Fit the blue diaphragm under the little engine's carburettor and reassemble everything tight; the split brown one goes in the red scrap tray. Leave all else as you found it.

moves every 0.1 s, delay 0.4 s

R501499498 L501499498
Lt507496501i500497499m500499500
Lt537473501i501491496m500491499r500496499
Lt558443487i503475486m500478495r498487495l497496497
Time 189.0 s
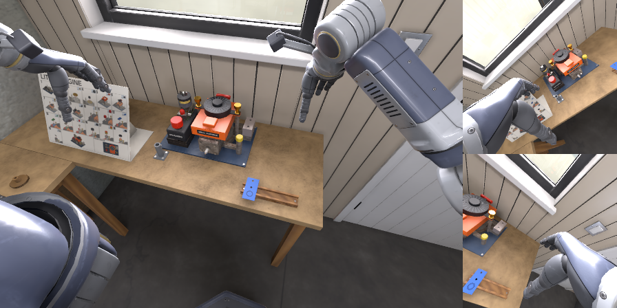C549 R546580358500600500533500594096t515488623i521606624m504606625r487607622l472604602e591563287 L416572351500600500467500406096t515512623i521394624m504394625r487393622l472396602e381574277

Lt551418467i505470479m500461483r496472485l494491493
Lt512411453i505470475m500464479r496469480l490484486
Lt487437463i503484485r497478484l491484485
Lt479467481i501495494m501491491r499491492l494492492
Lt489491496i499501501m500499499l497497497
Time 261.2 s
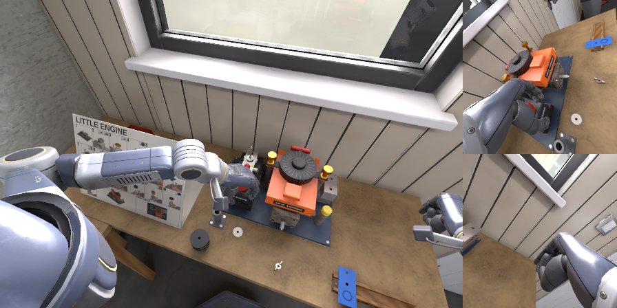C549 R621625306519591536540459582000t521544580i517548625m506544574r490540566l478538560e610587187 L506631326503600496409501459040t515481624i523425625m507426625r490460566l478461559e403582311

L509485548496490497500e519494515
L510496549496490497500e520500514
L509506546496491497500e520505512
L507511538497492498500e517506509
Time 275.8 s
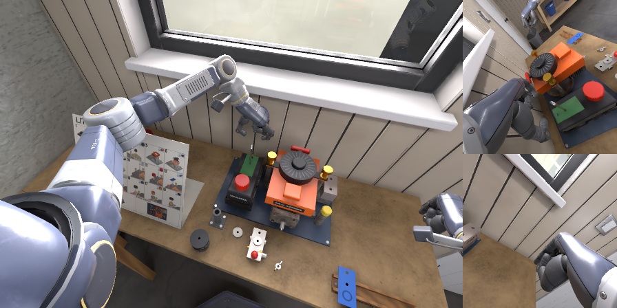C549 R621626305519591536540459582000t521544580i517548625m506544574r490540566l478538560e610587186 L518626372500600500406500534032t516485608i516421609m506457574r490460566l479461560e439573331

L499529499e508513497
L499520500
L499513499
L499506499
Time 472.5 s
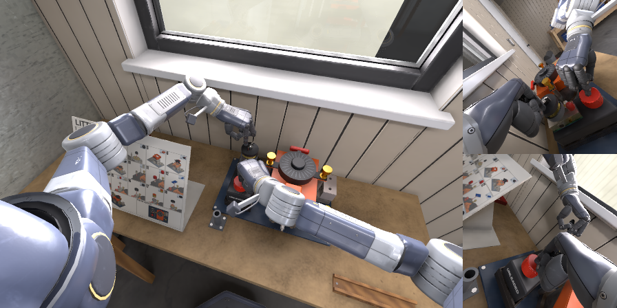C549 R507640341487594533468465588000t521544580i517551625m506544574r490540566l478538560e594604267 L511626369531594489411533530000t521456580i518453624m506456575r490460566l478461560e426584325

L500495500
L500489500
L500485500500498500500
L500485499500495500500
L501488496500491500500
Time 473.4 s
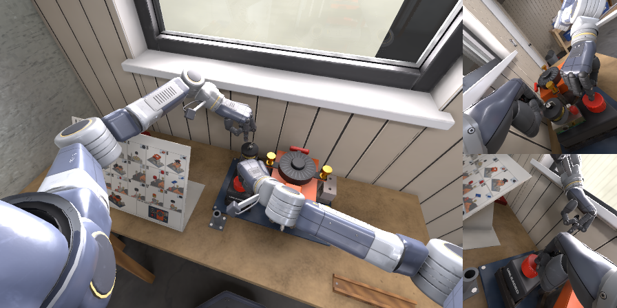C549 R507640341487594533468465588000t521544580i517551625m506544574r490540566l478538560e594604267 L511619368531595491409533525000t521456580i518453624m506456575r490460566l478461560e422581324

L502497493500484500500
L502497494500483500500
L502497494500483500500
L502497493500484500500e487480495
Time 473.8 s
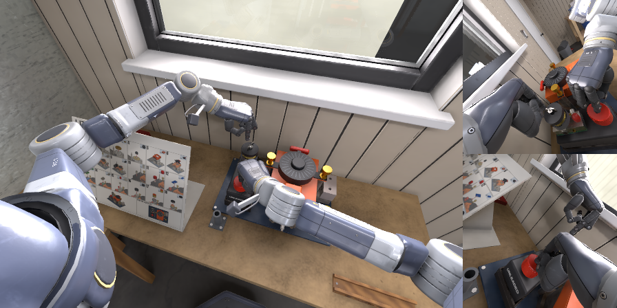C549 R507640341487594533468465588000t521544580i517551625m506544574r490540566l478538560e594604267 L512617365532595499405532504000t521456580i518453624m506456575r490460566l478461560e412580319

L502497493500485500500e490473498
L502498495500489499500e493476499
hold
L500500500
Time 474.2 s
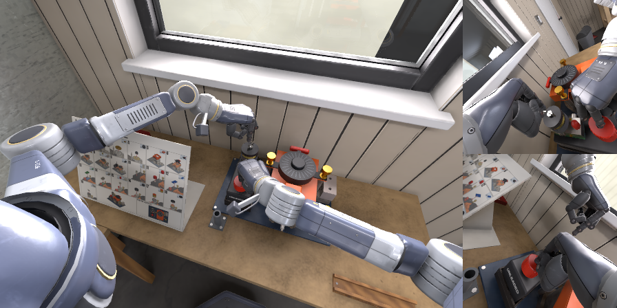C549 R507640341487594533468465588000t521544580i517551625m506544574r490540566l478538560e594604267 L513615363531595507407532480000t521456580i518453624m506456575r490460566l478461560e406574316

hold
hold
hold
hold
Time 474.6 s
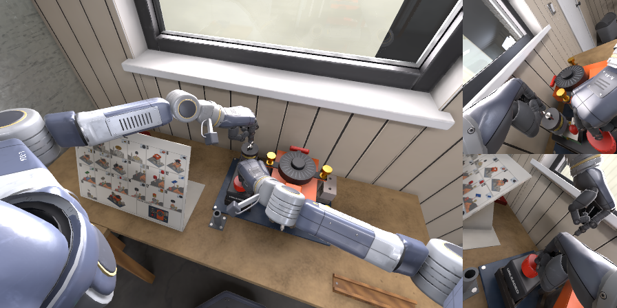C549 R507640341487594533468465588000t521544580i517551625m506544574r490540566l478538560e594604267 L513614361531594511411533469000t521456580i518453624m506456575r490460566l478461560e404568316

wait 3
L500500500
hold
hold
L501502500
L504508501
L507514503
L507519504
L506520503
L503518502
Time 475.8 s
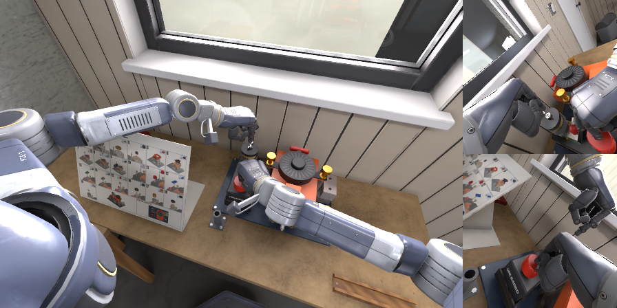C549 R508640341487594533468465588000t521544580i517551625m506544574r490540566l478538560e594604267 L513615361531594511411533469000t521456580i518453624m506456575r490460566l478461560e404568317

L500514501e502506500
L496509499
L492503497
L491500498
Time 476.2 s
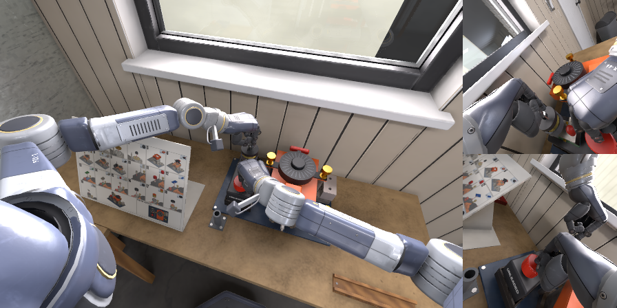C549 R507640341487594533468465588000t521544580i517551625m506544574r490540566l478538560e594604267 L516622362531594511411533469000t521456580i518453624m506456575r490460566l478461560e407574318

L492500500
L492500503
L491500506500501501500
L491501509500507501500i500504499
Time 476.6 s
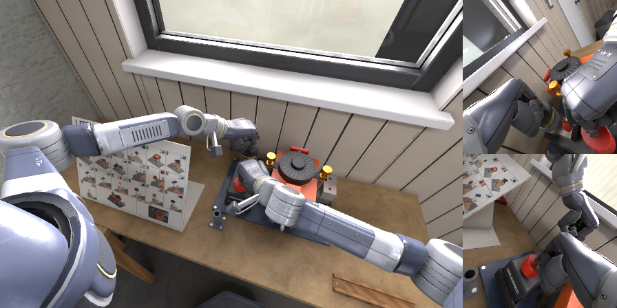C549 R507640341487594533468465588000t521544580i517551625m506544574r490540566l478538560e594604267 L514626361531594511411533469000t521456580i518453624m506456575r490460566l478461560e405575316

L491501511500514500500
L492501513500517500500i500505498
Ri500501500 L494501515501518500500i500506498e516510509
R502517502 L495501516501518500500
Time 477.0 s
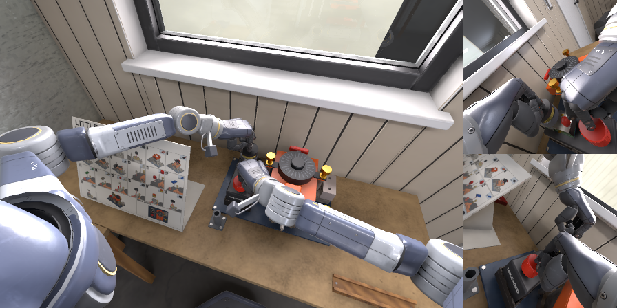C549 R507640341487594533468465588000t521544580i517552626m506544574r490540566l478538560e594604268 L511626362531595510410532471000t521456580i517448626m506456575r490460566l478461560e404579315

Ri500500499 L496501518501517500500i500507498
L497501519501516500500i500506498
Ri500499499 L498501519501516500500i500506498
L499500519501515500500i500505498
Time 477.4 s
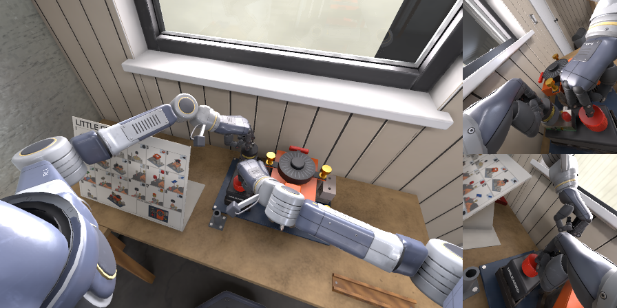C549 R507640341487594533468465588000t521544580i516553626m506544574r490540566l478538560e594604268 L511626364532595502406533493000t521456580i517449626m506456575r490460566l478461560e409584317

R502518502i500498499 L500500518501512500500i500505498
L500501517502505500500
Ri500497499 L499501517502500500500e506493505
R501518503 Li500505498
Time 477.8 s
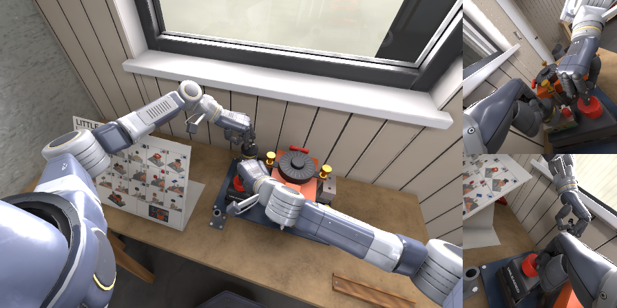C549 R508640342487593533468464588000t521544580i516553626m506544574r490540566l478538560e594604268 L511626366532594491408533522000t521456580i518452625m506456575r490460566l478461560e423585325

Ri501496498
R501519503 L499501515
Ri501496498 L497500512
R502519502i501496498 L496499507
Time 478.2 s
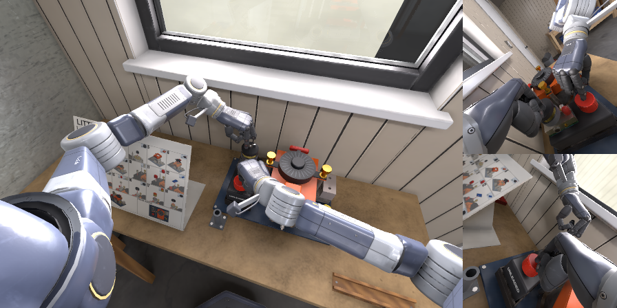C549 R508640342488593534468464588000t521544580i516553626m506544574r490540566l478538560e594605268 L511626366530594487411533532000t521456580i517452625m506456575r490460566l478461560e426583327

L496497504
R502517501 L497493501
R502508500 L498485501i501507497
R503496498i500498499 L498478501i501507497
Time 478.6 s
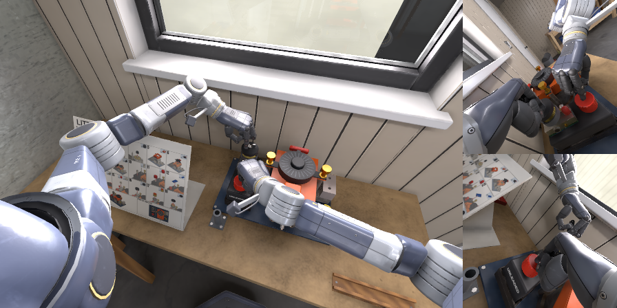C549 R507640342487593534468464588000t521544580i517552626m506544574r490540566l478538560e594605268 L511626366531594488411533532000t521456580i517451625m506456575r490460566l478461560e424584326

R507481489e508489503 L495470495i500502499e489485499
R511468476e515487497 L491464484i499496502e481483495
R516468462i500501500e520490487 L486464476i499494503e477485491
R518474453e523494478 L484468475e478489489
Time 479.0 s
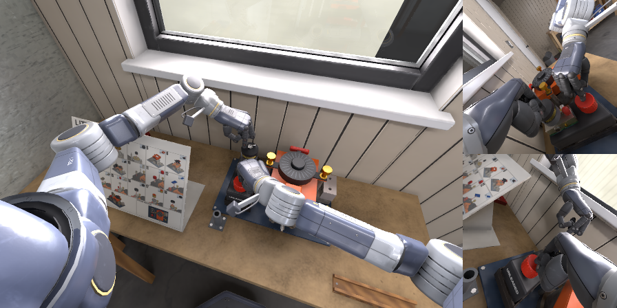C549 R508639340488594532468466589000t521544580i517549625m506544574r490540566l478538560e594603267 L510621364531595489410533530000t521456580i518457622m506456575r490460566l478461560e422581324

R520478452i500501500e523495473 L487476480e484492491
R521479453i500501500e523494472 L492485487
R521480455e522492472 L496494494
R520482457i500501500e520491472
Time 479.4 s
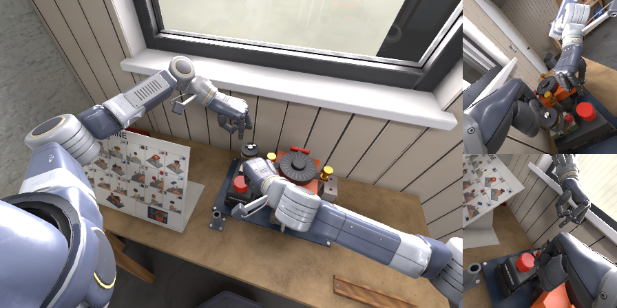C549 R513628328489594531468467589000t521543580i518545624m506544574r490540566l478538560e602599261 L504607357531595490410532530000t521456580i517453624m506456575r490460566l478461560e411575319

R515485465e515492477
R510490476e510494484
R505495487i500501500e505496492
Re502498498
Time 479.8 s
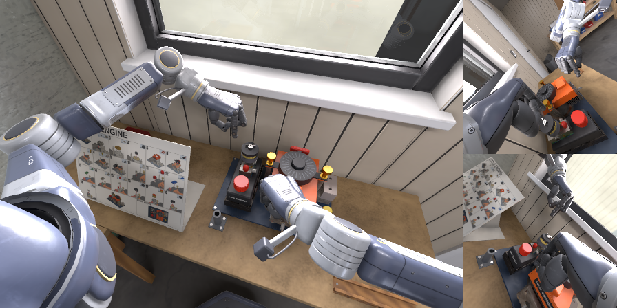C549 R522619309489594531468467589000t521543580i518545623m506544574r490540566l478538560e611597248 L501602353531595489410533530000t521456580i518453624m506456575r490460566l478461560e408574318

hold
hold
hold
hold
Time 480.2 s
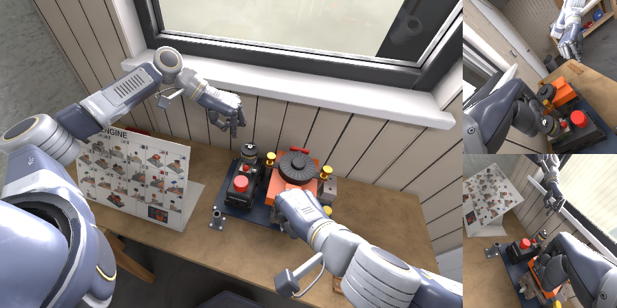C549 R525615300489595531468467589000t521543581i518544623m506544574r490540566l478538560e614595244 L501601353531595489410533530000t521456580i518453624m506456575r490460566l478461560e408574318

L500499498
R500501499 L500498497
hold
hold
hold
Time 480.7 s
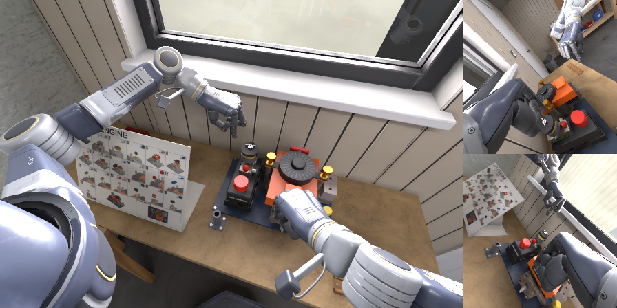C549 R525615300489595531468468589000t521543581i518544623m506544574r490540566l478538560e614595244 L501601353531595489410533530000t521456580i518453624m506456575r490460566l478461560e408574318

Lt500500502i499496501
Lt499501515i499485504m499500510r500501504l500501501
Lt497516537i497465505m498490530r499500523l500503512
Lt495544542i502453502m498462547r498476549l499492536
Lt495554527i503457497m498447540r497448551l495461547
Li505473496m500452520r498436531l493439532
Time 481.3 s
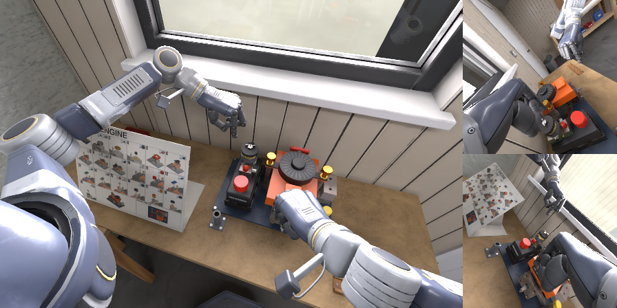C549 R525615300489595531468468589000t521543581i518544623m506544574r490540566l478538560e614595244 L501601353531595489410533530000t521456584i517450625m506457576r490460567l478461560e408573318

Lt499519498i503486496r499453507l496444507
Lt500507498i502493498m500485499l499473495
Ll500489495
Ri499506502 Ll500496498
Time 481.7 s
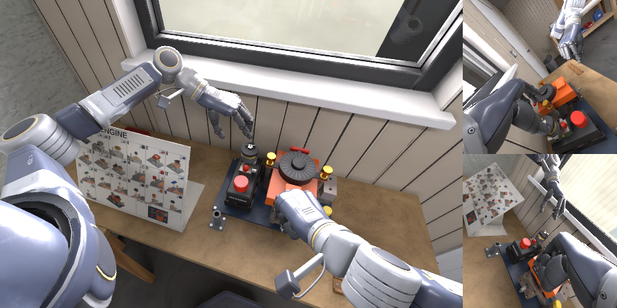C549 R525615300489595531468468589000t521543581i518544623m506544574r490540566l478538560e614595244 L501601353531595489410533530086t515505625i519401626m504409626r487415624l474428610e408573318

Rt500501510i499511503m500500506r500500502
Rt498489533i498531505m499504524r500497516l500498508 Ll500498499
Rt494462543i499549502m498528545r498516544l499504532
Rt495450532i502549499m498552543r497548553l495532547
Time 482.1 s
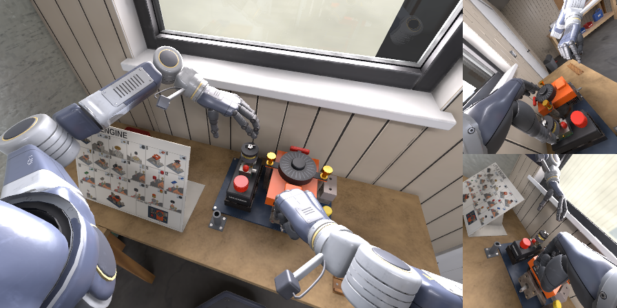C549 R525615300489595531468468589000t521543581i518544623m506544574r490540566l478538560e614595244 L501601353531595489410533530096t515512623i521395624m504394625r487394622l472399604e408573318

Rt497457512i503531497m499552526r498567537l492563535 Ll500499500
Rt499477500r499553513l496556514
Rt500489498i503508498m500517500r500525500l498532497
Rm500510499r500508498l501511495
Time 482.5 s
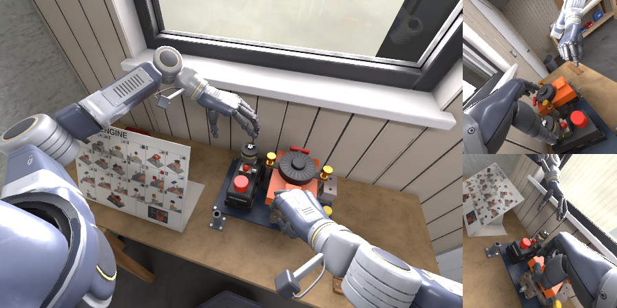C549 R525615300489595531468468589049t516513624i517588628m504567619r488553609l477542592e614595244 L501601353531595489410533530096t515512623i521394624m504394625r487394622l472396603e408573318

Rl500508496
hold
Rr500501500
hold
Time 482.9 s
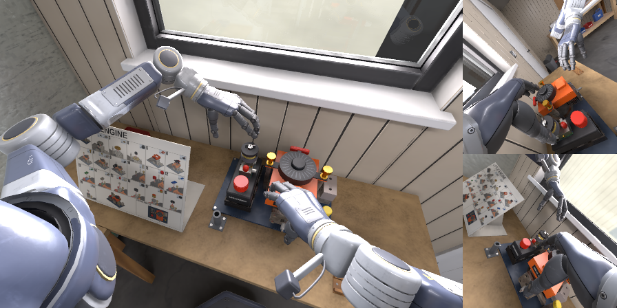C549 R525615300489595531468468589096t515489623i521604625m504604626r487605622l472599605e614595244 L501601353531595489410533530096t515512623i521394624m504394625r487394622l472397603e408573318

hold
hold
hold
hold
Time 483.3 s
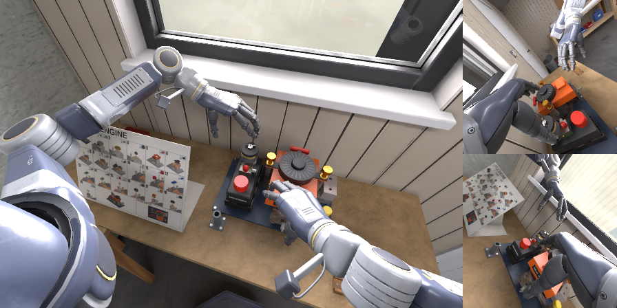C549 R525615300489595531468468589096t516488623i521604625m504607625r487607621l472604602e614595244 L501601353531595489410533530096t515512623i521394624m504394625r487394622l472397603e408573318

hold
hold
hold
hold
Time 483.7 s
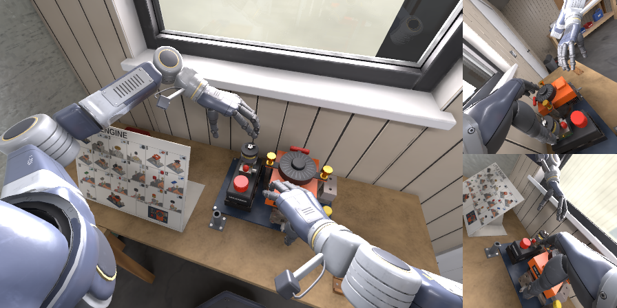C549 R525615300489595531468468589096t516488623i521604625m504607625r487607622l472604602e614595244 L501601353531595489410533530096t515512623i521394624m504394625r487394622l472397603e408573318

hold
hold
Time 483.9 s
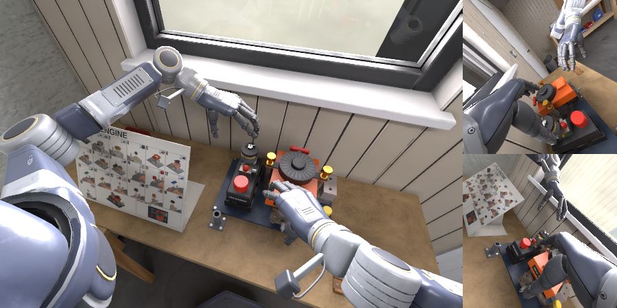C549 R525615300489595531468468589096t516488623i521604625m504607625r487607622l472604602e614595244 L501601353531595489410533530096t515512623i521394624m504394625r487394622l472397603e408574318

hold
hold
hold
hold
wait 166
done
